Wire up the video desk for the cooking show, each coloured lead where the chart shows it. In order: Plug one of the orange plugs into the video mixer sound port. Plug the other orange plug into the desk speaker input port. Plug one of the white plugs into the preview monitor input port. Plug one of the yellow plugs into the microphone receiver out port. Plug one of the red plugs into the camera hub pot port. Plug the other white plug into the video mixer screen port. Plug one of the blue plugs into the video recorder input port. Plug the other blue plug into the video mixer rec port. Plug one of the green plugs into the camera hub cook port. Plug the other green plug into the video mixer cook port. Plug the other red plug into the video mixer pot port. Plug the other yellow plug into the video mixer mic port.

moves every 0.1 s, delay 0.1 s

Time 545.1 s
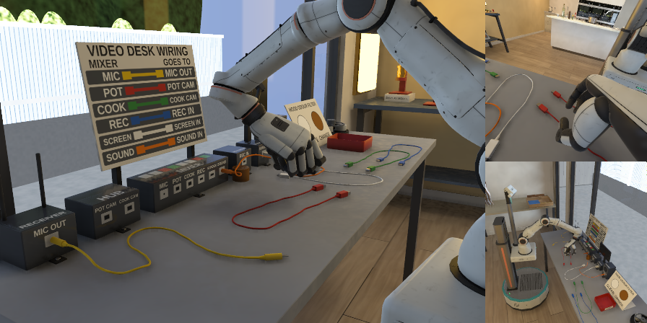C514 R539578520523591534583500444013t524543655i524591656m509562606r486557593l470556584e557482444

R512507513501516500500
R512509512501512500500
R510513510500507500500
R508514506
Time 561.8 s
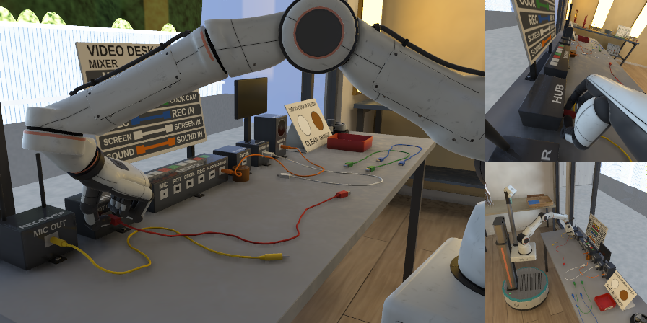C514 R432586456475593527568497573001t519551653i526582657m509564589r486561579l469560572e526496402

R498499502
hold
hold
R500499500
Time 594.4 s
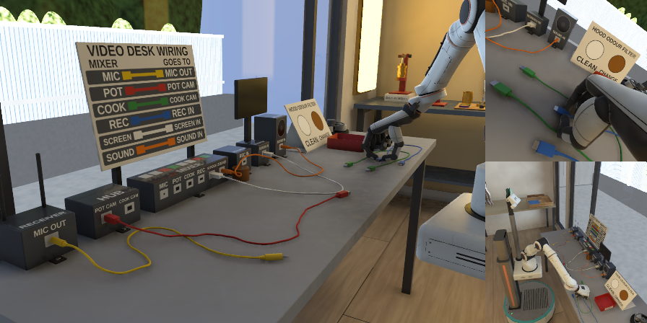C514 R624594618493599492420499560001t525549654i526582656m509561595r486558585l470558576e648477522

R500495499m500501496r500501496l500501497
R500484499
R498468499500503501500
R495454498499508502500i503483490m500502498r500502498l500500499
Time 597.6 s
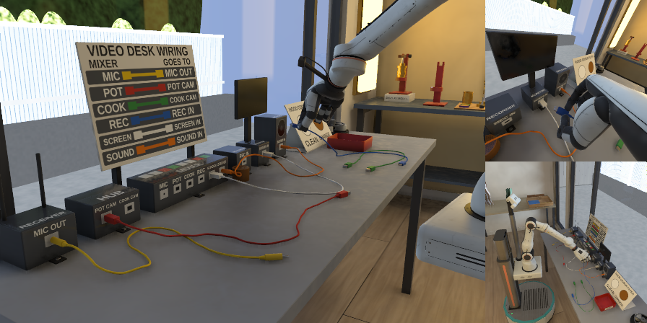C514 R544560576461591513515492599003t524549654i526582656m509564589r486560579l469559572e630453471

R456520480495512503500
R459520482497512503500
R463519485499510503500
R471516491499505502500
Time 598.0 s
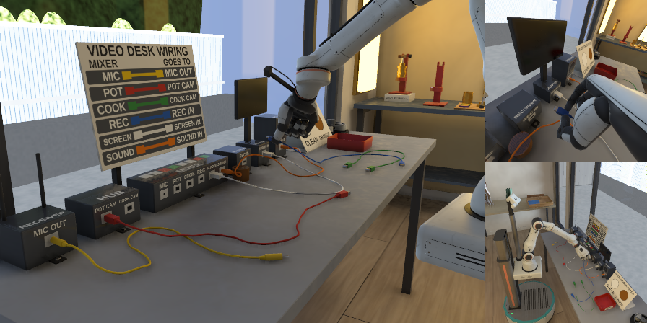C514 R525569568460590515533499594003t524549654i526582656m509564589r486560579l469559572e616457477

R479514498499502501500
R489508502500500501500
R497502501
hold
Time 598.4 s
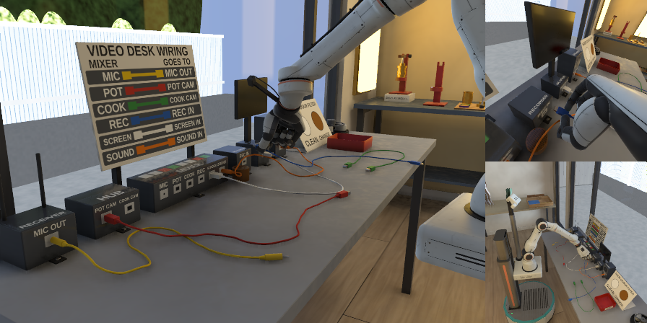C514 R517574568459590516537500593003t524549654i526582656m509564589r486560579l469559572e607461480

hold
hold
hold
hold
R502499500
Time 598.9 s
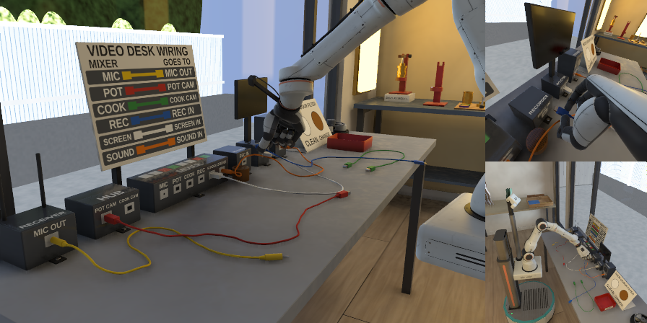C514 R517574568459590516536500593003t524549654i526582656m509564589r486560579l469559572e607461480

hold
R501499500500501500500
R501499500
hold
R501499500500500499500
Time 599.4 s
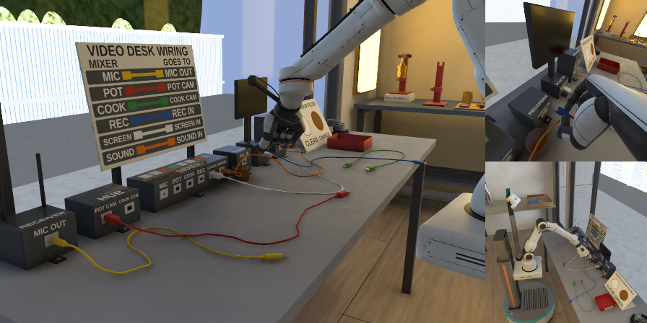C514 R517574568459590516537500593003t524549654i526582656m509564589r486560579l469559572e607461481

R498501501498503496500
R496502501495506493500
R493504501493508490500
R492505501491509489500
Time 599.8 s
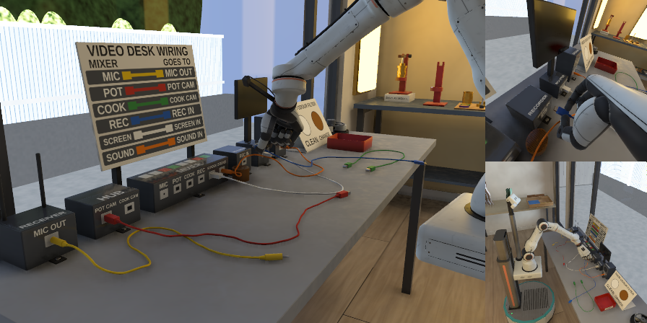C514 R516575568465593515541501591003t524549654i526582656m509564589r486560579l469559572e603463482

R492506500490509488500
R493507500491509488500
R493512500493507491500t503520491i504481490r499501500
R494517500495505494500
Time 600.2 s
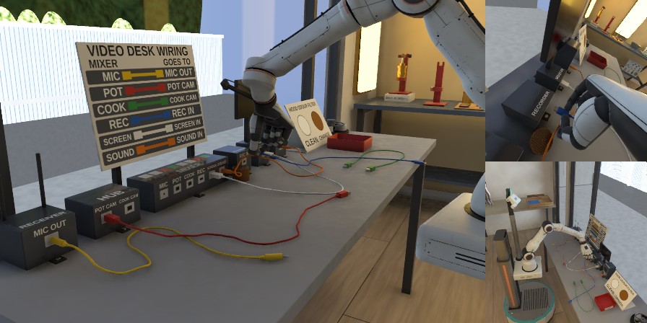C514 R514578568483598505554505584003t524549654i526582656m509564589r486560579l469559572e592472488

R496516502
R497512502
R500506502
hold
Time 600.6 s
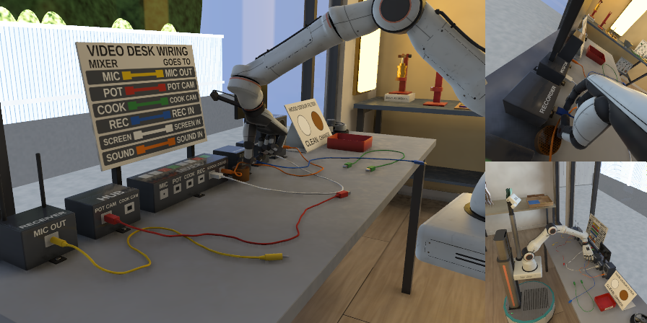C514 R511585568489599501558505581002t525550654i528582657m509564589r485561580l469559572e585479491

R501499500
hold
R500499500500501500500
R500499501501505500500
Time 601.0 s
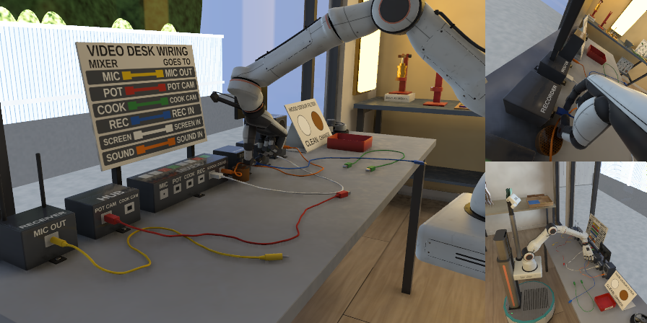C514 R511585569489599502558505581002t525550654i528582657m509564589r485561580l469559572e585479491

R498499502501508501500
hold
R498499501
R499499501
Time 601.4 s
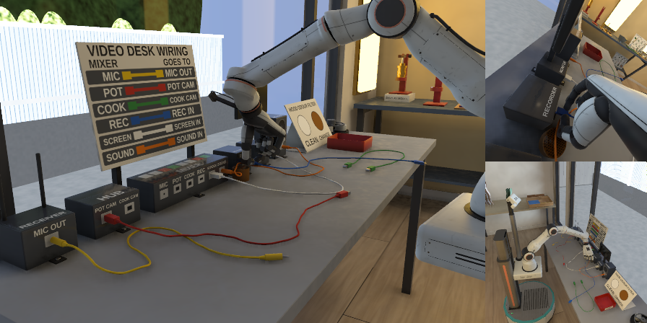C514 R510585569488599503564505577002t525550654i528582657m509564589r485561580l469559572e583481492

R499499502
R498499502500500500500
R497499502
hold
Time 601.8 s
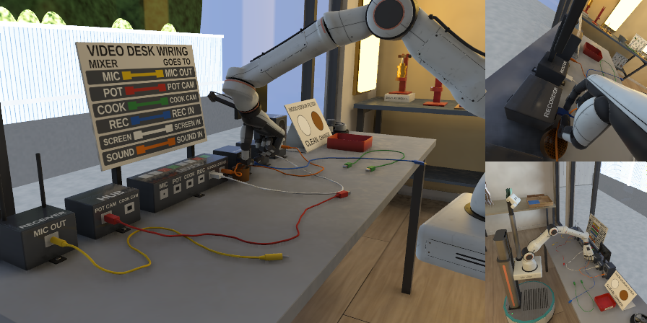C514 R510585570488599503564505577002t523550654i528582657m509564589r485561580l469559572e583482492

Rt504519491i502479488
hold
hold
hold
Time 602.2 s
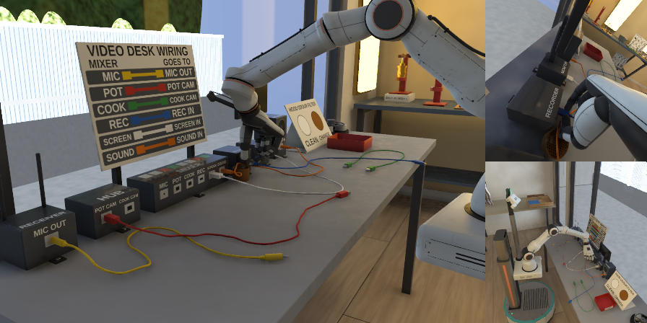C514 R509585570488599503564505577002t523550654i525582657m509564589r485561580l469559572e582483492

R499498501
R498499501500499500500
R497499502500498500500
R496498502500498500500
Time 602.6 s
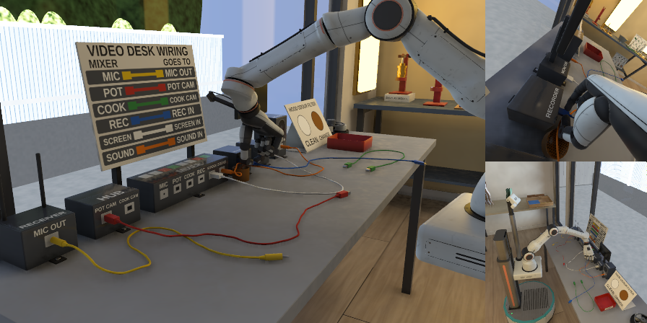C514 R509585570488599503564505577002t523550654i525582657m509564589r485561580l469559572e582483493

R495498502500498500500
R495498503500498500500
R495498503500498501500
R494498503
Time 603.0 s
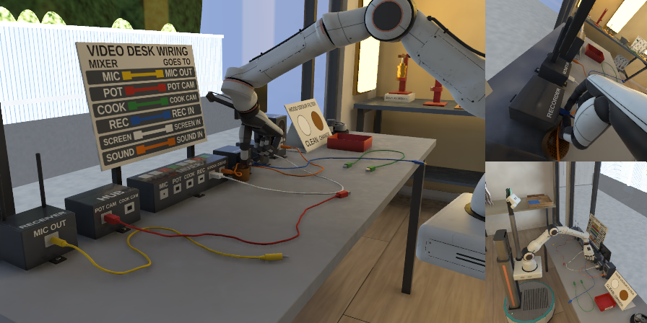C514 R508585571489599503562505578002t521550654i525582657m509564589r485561580l469559572e582483493

R494498503500499500500
R493498504
R492498504
R493499503
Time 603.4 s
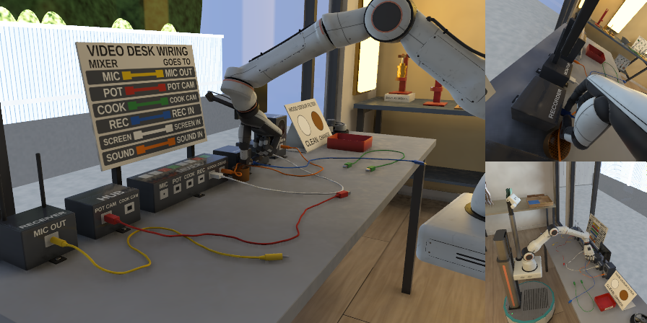C514 R507585571488599503562505579001t520551654i526582657m509564589r485561580l469559572e582484493

hold
hold
hold
R499498500
R501498499
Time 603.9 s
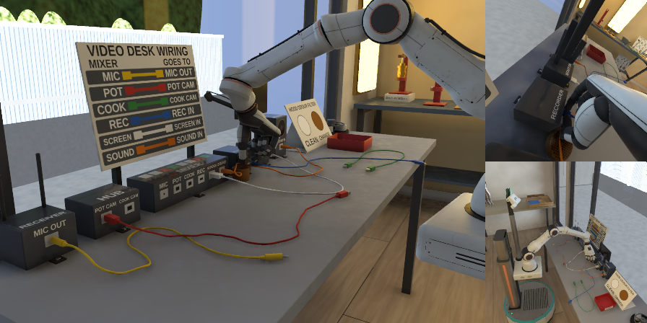C514 R507585572488599503562505579001t520551654i526582657m509564589r485561580l469559572e581485493

R502498498
R503499497
hold
R502499498
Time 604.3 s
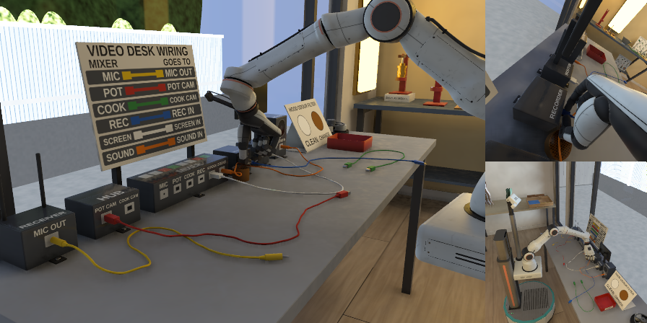C514 R507585571488599503561505579001t522550654i526581657m509564589r485561580l469559572e582483493

hold
hold
R501499499t505518492i504483490m500500501r500500501l500500501
Rt504508496i502492495m500498507r500497504l501497503
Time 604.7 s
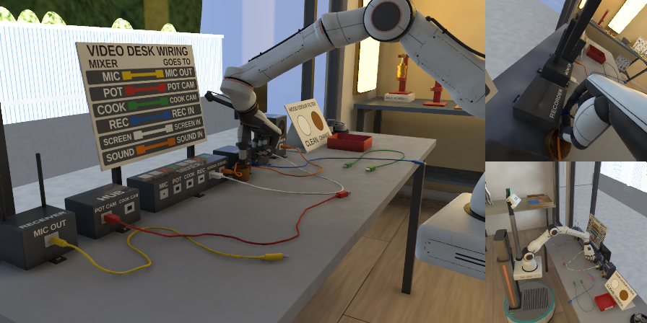C514 R507585571488599503561505579001t522550654i526581657m509564589r485561580l469559572e582483493

R501499500t502497500i499504499m499501510r501495508l501499506
Rt501493501i497508500m499499513r500497512l501498507
Rt502493501i498508500m500499510
R501499500i498506500m500498506
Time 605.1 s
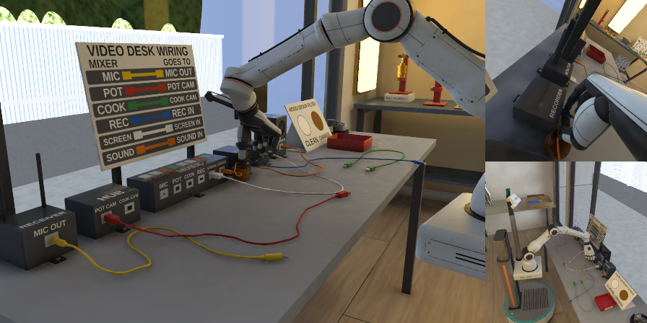C514 R507585571488599502561505579006t524547654i526585656m509564599r486556588l469557578e582484493

Rt500499500i499501500r500501502l501500502
Rr500500501l501500502
Rl501500502
Rl500500502
R502498499t500498500i500501500
R506490497l500499502
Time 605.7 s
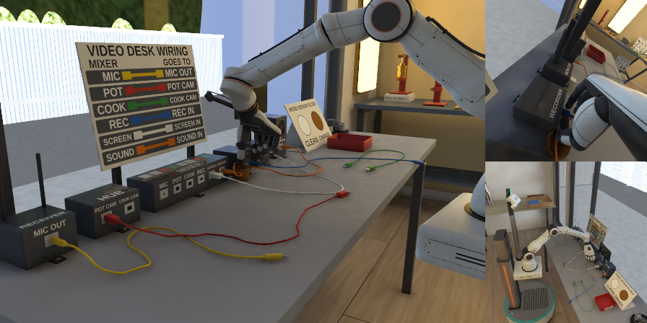C514 R507585571488599503561505579011t524543655i525590657m509562605r486557594l470556583e582484493

R510482495500499500500
R515479495500494500500
R518482496501488500500
R518486497501484501500
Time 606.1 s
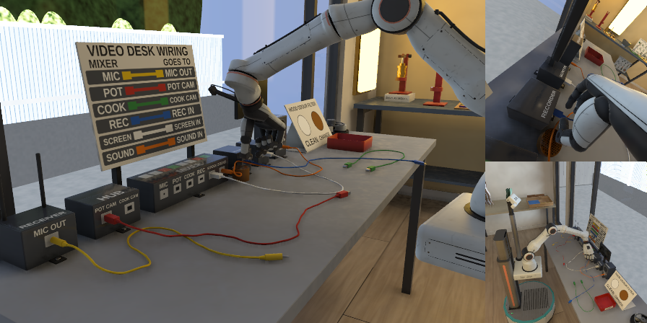C514 R511579569488599502558505581014t524541655i525591657m509562605r486557594l469555585e586478490

R518490497501483501500
R519493498501483500500
R519494499501483500500
R519495499502483501500
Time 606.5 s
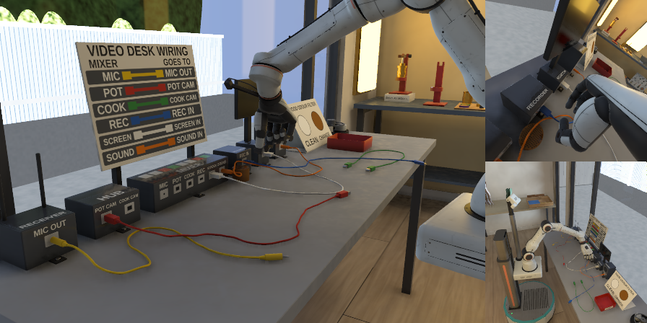C514 R519575568487599501536504593014t524541655i525591657m509562605r486557594l469555585e598467486

R519496499503483501500
R519497499503484501500
R519498499502484501500
R520498499503483501500
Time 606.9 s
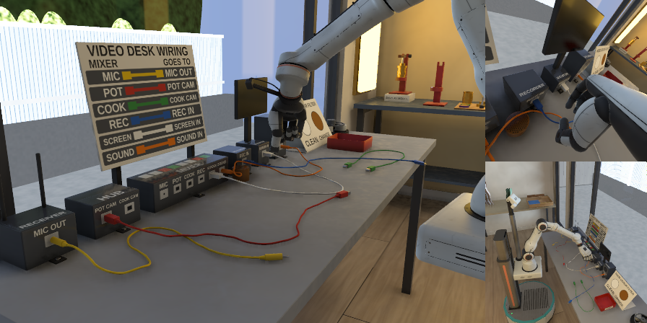C514 R526574568486599501510500600014t524541655i525591657m509562605r486557594l469555585e609460482

R520498500504483501500
R520499500504484501500
R520499500504484502500
R519499499504484504500
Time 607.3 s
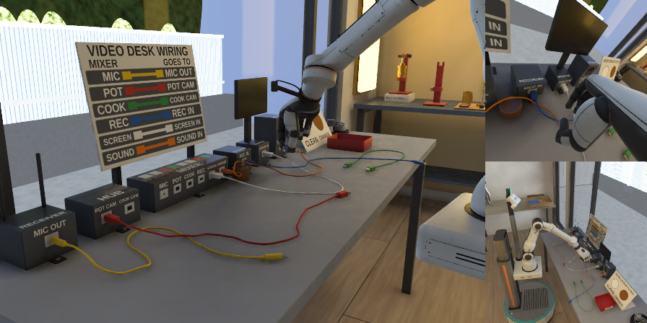C514 R534574568485599503484495599014t524541655i525591657m509562605r486557594l469555585e619456479

R518499499504485505500
R516499499503486504500
R513499500501487504500
R509498501500490504500
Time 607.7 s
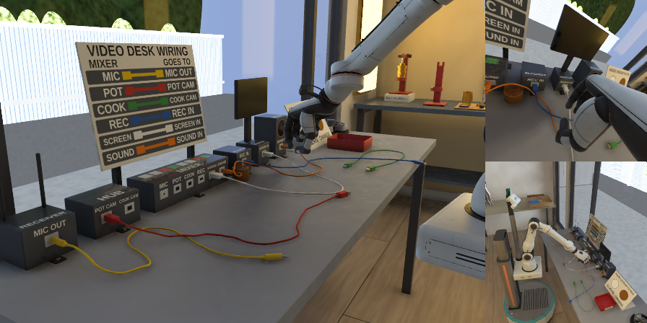C514 R541574567479598505462487592014t524541655i525591657m509562605r486557594l469555585e626454476

R507500501499494502500
R507501499498495500500
R506501499497494500500
R508499500497492500500
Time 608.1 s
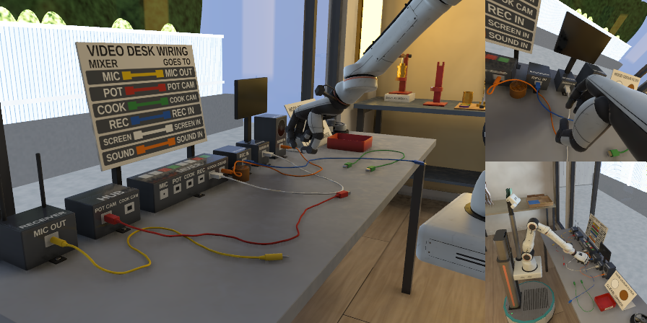C514 R544574567475597502451486586014t524541655i525591657m509562605r486557594l469555585e629454476

R512500501497488499500
R516500500496485498500
R517499500496483497500
R518499500497483497500
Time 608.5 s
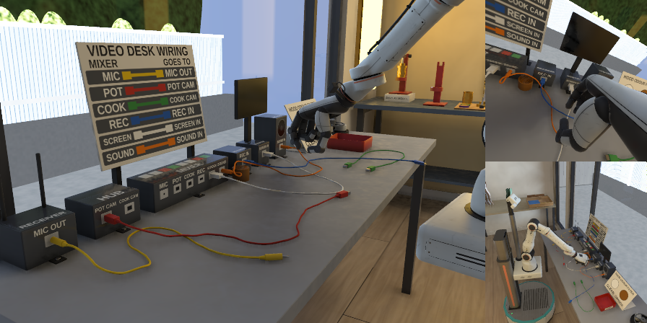C514 R549574566478597493437491577014t524541655i525591657m509562605r486557594l469555585e630454479

R518499500498483498500
R517500500498484498500
R514499500499487498500
R509499500499491499500
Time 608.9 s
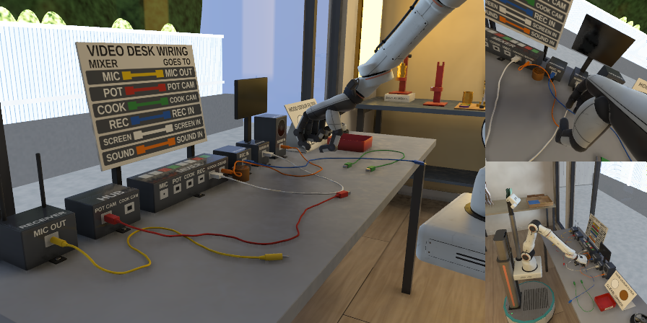C514 R557574566484598485419496559014t524541655i525591657m509562605r486557594l469555585e631455484

hold
hold
hold
hold
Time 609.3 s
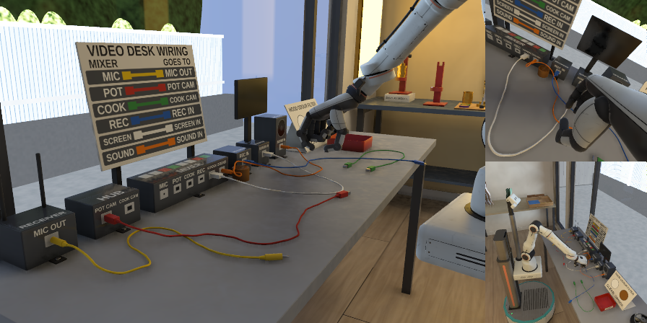C514 R559574566487598483415497552014t524541655i525591657m509562605r486557594l469555585e631456486

hold
hold
R500499499
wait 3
B501497500
B502487500
B505473500
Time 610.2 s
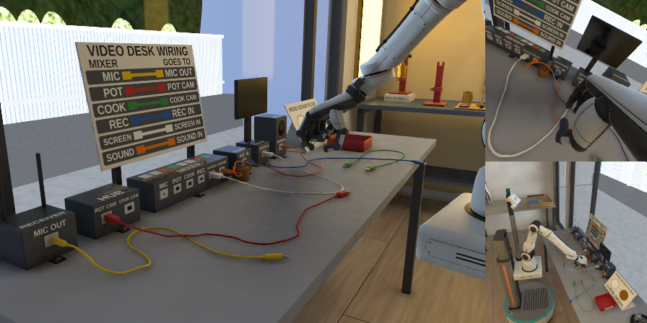C514 R559574566487598483415497552014t524541655i525591657m509562605r486557594l469555585e631456486

B507461500
B509451500
R501500500 B510444501
B511440501
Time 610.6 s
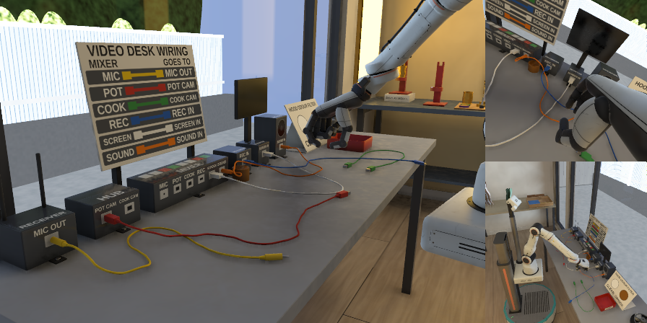C514 R568574579487598484415497552014t524541655i525591657m509562605r486557594l469555585e639456499

B510441500
B509446500
B508453500
B507464500
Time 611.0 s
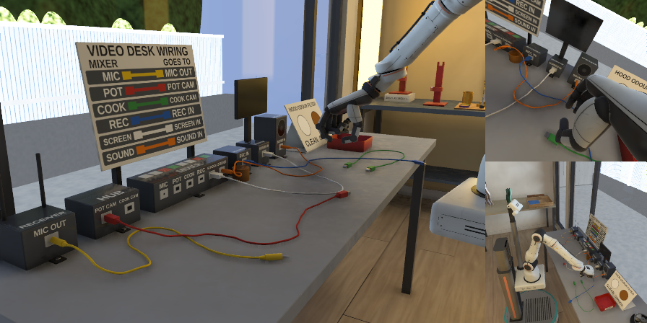C514 R582574601487598483415497552014t524541655i525591657m509562605r486557594l469555585e653456521

B504478500
R499499498 B502490500
hold
hold
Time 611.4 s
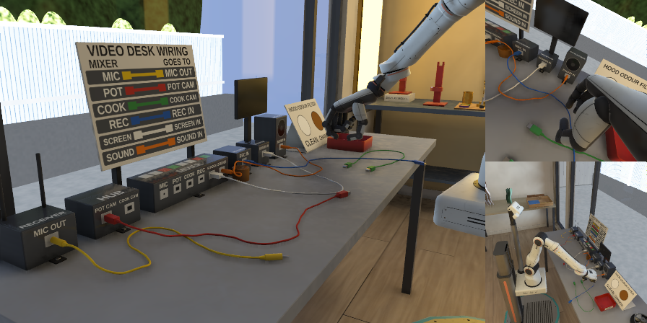C514 R588574611486598483415497552014t524541655i525591657m509562605r486557594l469555585e659456531

hold
hold
R512499499
R522499498500498500500
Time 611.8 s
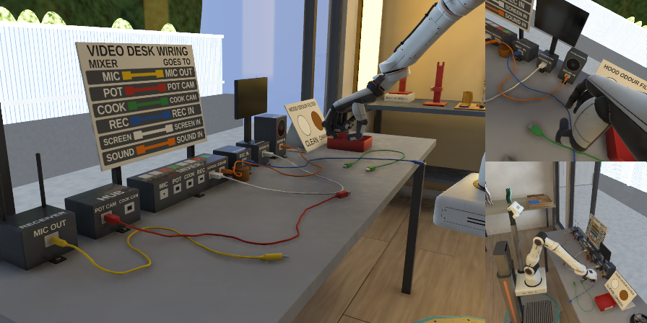C514 R587574610487598483415497552014t524541655i525591657m509562605r486557594l469555585e659456530

R525499498500493500500
R523500499499487500500
R520501499498483500500
R517500499498482499500
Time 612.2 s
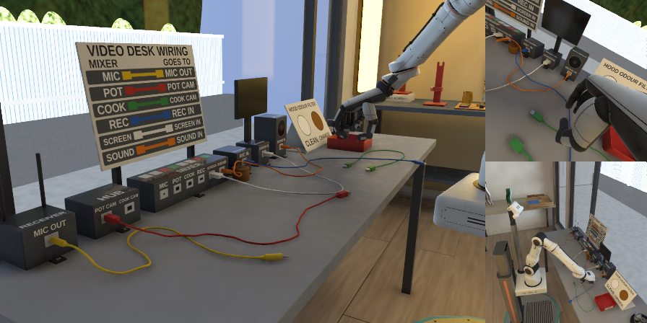C514 R597574610488598482410497543014t524541655i525591657m509562605r486557594l469555585e661456531

R516500499498482499500
R516500499498482499500
R516501499498481499500
R516500499499481500500
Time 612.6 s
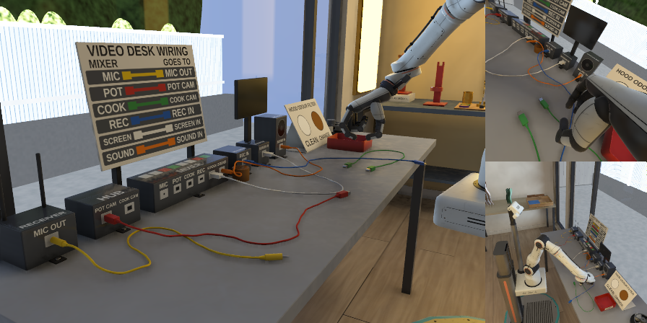C514 R604574609494598479402498517014t524541655i525591657m509562605r486557594l469555585e661459539

R516500499499482500500
R516500498498482499500
R516501498498482499500
R515500498499482499500
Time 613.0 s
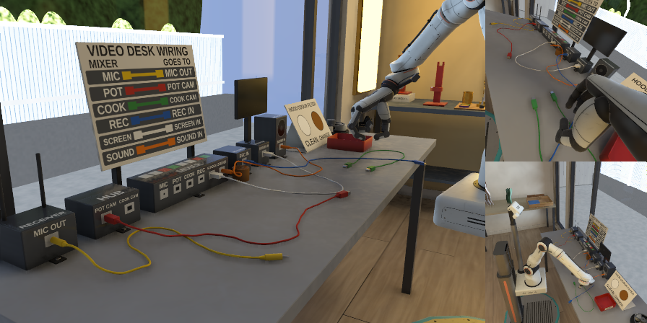C514 R611574608501597477401499490014t524541655i525591657m509562605r486557594l469555585e661462546

R515500498499482499500
R515500498499482499500
R515500498499482499500
R515500498499481499500
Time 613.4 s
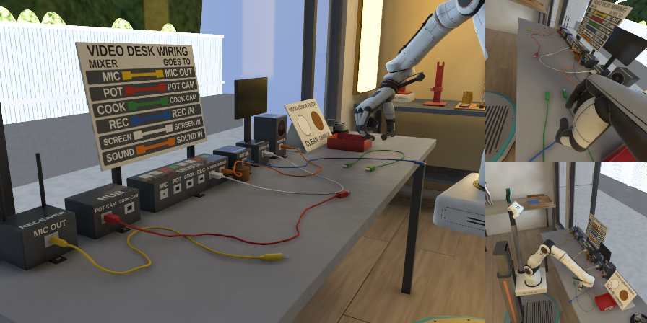C514 R618574608508597478407499463014t524541655i525591657m509562605r486557594l469555585e660466551

R515500498499482499500
R516501497499482498500
R516501497499482498500
R515501497499482499500
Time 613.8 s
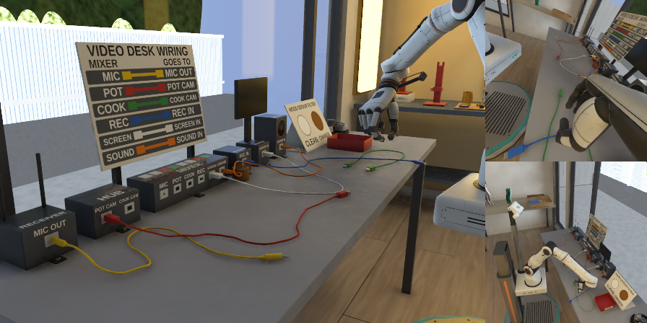C514 R626575608515597481421500439014t524541655i525591657m509562605r486557594l469555585e659468555

R515502497499482499500
R515503497499482499500
R515505497499482499500
R514506497499483499500
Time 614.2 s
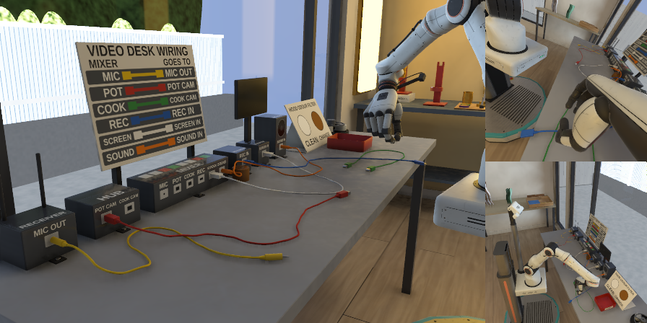C514 R633576607521597485440500420014t524541655i525591657m509562605r486557594l469555585e657471558

R514509497499484499500
R513512496500487499500
R511516496500492499500
R507516497
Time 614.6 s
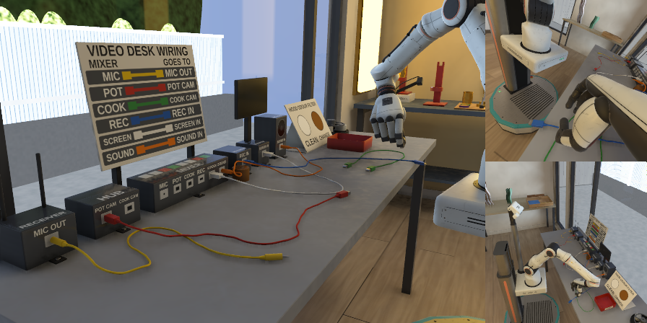C514 R639580606524596489461499408014t524541655i525591657m509562605r486557594l469555585e655472559

R504510498
hold
hold
hold
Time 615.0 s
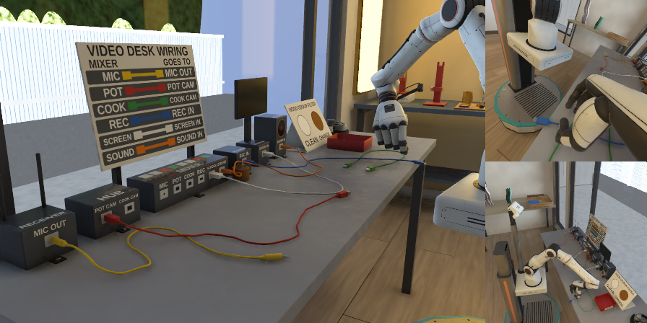C514 R641585605525596489463499407014t524541655i525591657m509562605r486557594l469555585e655473560

R504500500501498503500
R508501500502497507500
R511502500503496511500
R513502500503494513500
